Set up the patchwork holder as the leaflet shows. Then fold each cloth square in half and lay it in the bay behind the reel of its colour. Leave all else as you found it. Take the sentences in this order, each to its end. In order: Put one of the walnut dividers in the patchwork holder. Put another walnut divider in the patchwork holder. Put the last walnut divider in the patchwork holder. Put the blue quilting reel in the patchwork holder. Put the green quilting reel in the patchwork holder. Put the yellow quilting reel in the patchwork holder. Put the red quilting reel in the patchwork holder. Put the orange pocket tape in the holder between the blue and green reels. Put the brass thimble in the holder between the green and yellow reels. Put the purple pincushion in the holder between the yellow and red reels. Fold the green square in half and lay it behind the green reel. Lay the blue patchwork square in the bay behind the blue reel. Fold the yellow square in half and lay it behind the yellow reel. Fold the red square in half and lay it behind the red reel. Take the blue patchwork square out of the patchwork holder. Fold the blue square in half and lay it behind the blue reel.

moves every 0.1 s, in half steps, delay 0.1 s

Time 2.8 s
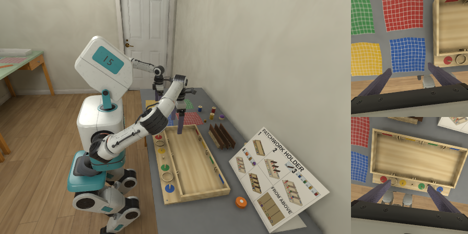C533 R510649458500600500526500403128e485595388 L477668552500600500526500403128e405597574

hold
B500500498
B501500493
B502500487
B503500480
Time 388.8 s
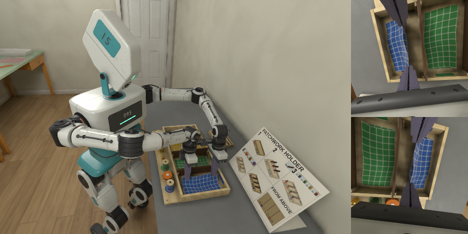C533 R527693404503599487522487403002e468606367 L563693412503599486478514597002e541615492

R498522510e507508516 L496524511
R499520507e505504511 L498522510e497502503
R497518508 L499518507
R498516505 L500512504
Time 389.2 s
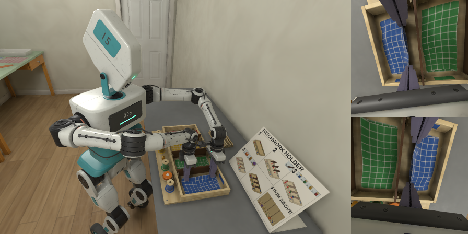C533 R526698406503599486522486403002e469608370 L563698415503599486478514597002e541616495

R500510504 L500510504
hold
R500504500
hold
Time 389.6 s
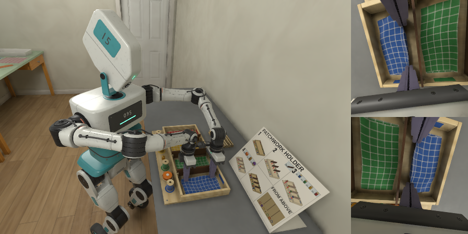C533 R526700407503599486522486403002e469609371 L563700415503599486478514597002e541617495

hold
R500498500500500500513 L500502500500500500513
hold
hold
hold
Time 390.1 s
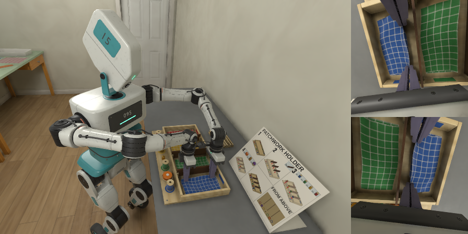C533 R526700407503599486522486403006e469609371 L563700415503599486478514597014e541617495

hold
hold
R500492500 L500490500
R500482500 L500480500
R500472500502500499500 L500470500503500501500
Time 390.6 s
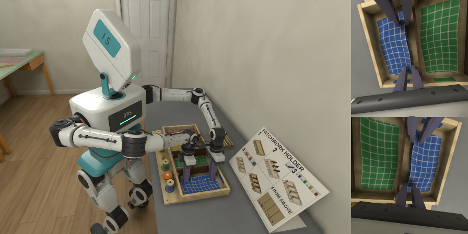C533 R526699407503599486522486403015e469609371 L563699415503599486478514597015e541617495

R500466500503500501500 L499464498
R501460497505500502500 L500460496504500500500
R500456496507500501500 L501458497507500501500
R500456496507500501500 L501456497508500503500
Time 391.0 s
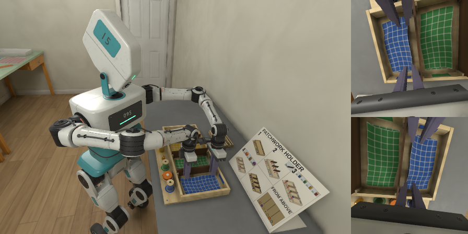C533 R526692407503599488522488403015e468606369 L563692415503599488478512597015e541614494

R500458496508500503500e490478487 L500458496508500503500
R501462497508500503500 L502462495507500501500
R502468495 L500466496507500501500
R501476497503500501500 L499474498e498482486
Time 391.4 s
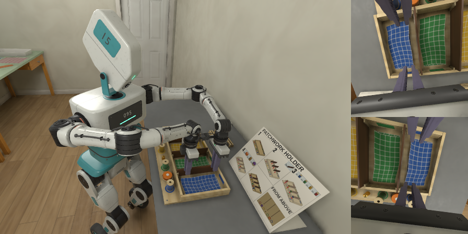C533 R526683406501600494522494403015e466602365 L563683414501600494478506597015e540610490

R500482500503500501500 L502482499503500501500e497482493
R500492500 Le498494496
hold
hold
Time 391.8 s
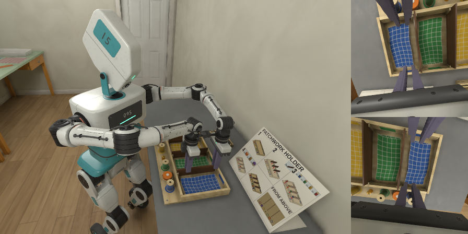C533 R526679406501600496522496403015e466600365 L563679414501600497478503597015e540607488

R500500500
R500498500500500500507 L500498500500500500506
R500494500 L500494500
R500488500500500500523 L500488500500500500519
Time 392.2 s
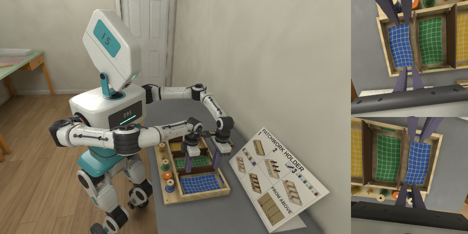C533 R526678406501600496522496403016e466600365 L563678414500600497478503597015e540607488

R500476500 L500480500
R500464500500500500530 L499472498500500500526
R498450496 L499460498
R497440488500502500530 L497448499500500500529
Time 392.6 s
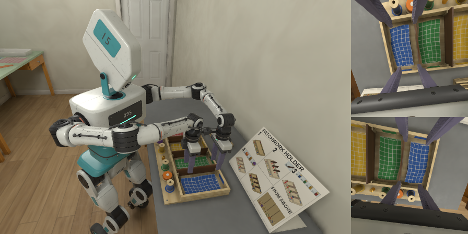C533 R526671406501600496522496403068e465597365 L563672414501600497478503597059e539605487

R490432472e479462483 L494438496
R482432455500500500518e472460471 L490432492500500500523
R479434444 L484430488
R478438442501500502512 L481432487500500500514e489464485
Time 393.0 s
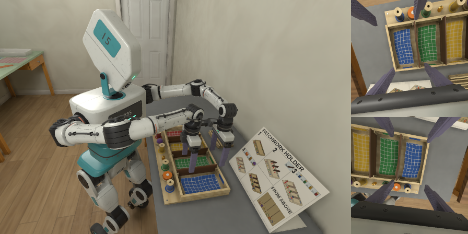C533 R523656397501600496522496402106e459589359 L561657412501600496478504597103e538599486

R480446445 L482440488
R483454453500500500507 L484448489502500499508
R487464462 L487458490
R490474472498500501503 L490468493500500500503
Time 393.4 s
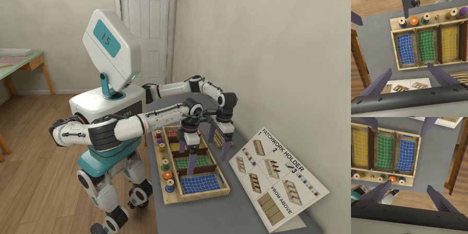C533 R519646387501600497521497402125e454586353 L557646410501600497478503597125e536593483

R493482484 L494480496
R495488489 L497488497
R499494494 L499494498
hold
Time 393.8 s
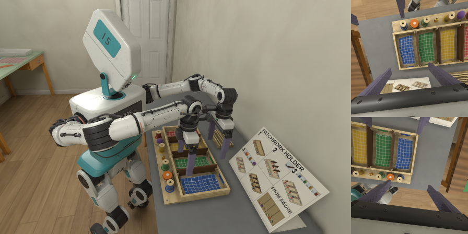C533 R518642383501600496522496402128e451584351 L556642409501600497478503597128e535591482

R500500500
hold
hold
hold
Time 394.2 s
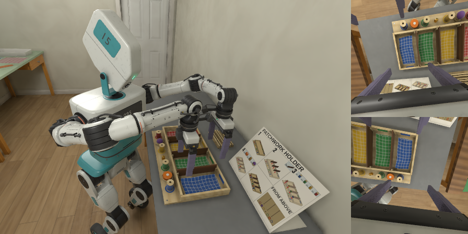C533 R518642383501600496522496402128e451584351 L556642409501600497478503597128e535591482

hold
hold
hold
hold
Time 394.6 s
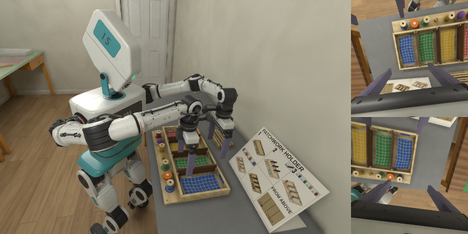C533 R518642383501600496522496402128e451584351 L556642409501600497478503597128e535591482

hold
hold
hold
hold
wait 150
done
